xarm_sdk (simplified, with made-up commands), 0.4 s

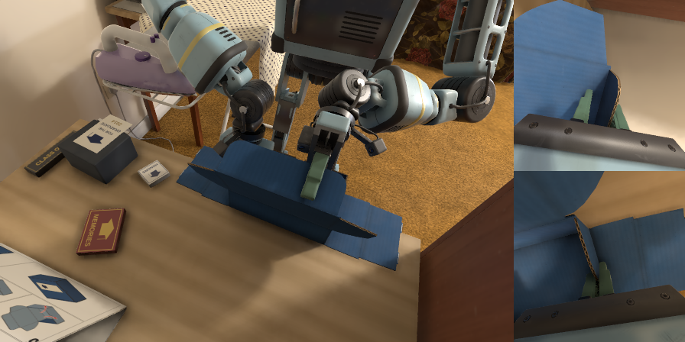R 453 -104 17, 22 -2 -98, -9 -100 0, 3. L 576 53 204, 96 -5 -26, 26 -2 97, 27. Base. Camera 838 43 565, -60 -17 -78, -33 94 4
right.set_servo_cartesian([453.3, -104.1, 16.8, -179.9, -12.8, -5.2])
right.set_gripper_position(21)
left.set_servo_cartesian([575.6, 52.5, 204.5, 105.0, -0.2, 87.0])
left.set_gripper_position(206)
base.move(0.0, 0.0, 0.0)

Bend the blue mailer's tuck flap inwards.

right.set_servo_cartesian([452.6, -107.0, 7.9, -180.0, -12.5, -5.3])
right.set_gripper_position(0)
left.set_servo_cartesian([519.6, 55.3, 249.8, 122.3, -0.6, 86.5])
left.set_gripper_position(204)
base.move(-0.1, -0.1, 0.0)
